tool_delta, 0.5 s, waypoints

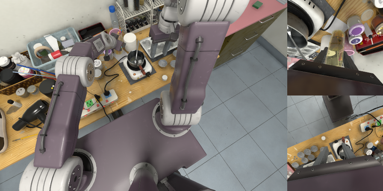R 68 547 439, -11 99 -3, -93 -12 -35, 50. L -146 690 635, 15 73 66, -89 -19 41, 53. Camera 820, 0 92 39, 100 0 0

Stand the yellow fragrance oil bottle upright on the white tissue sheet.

R503493488500501500500 L521506537509494478490
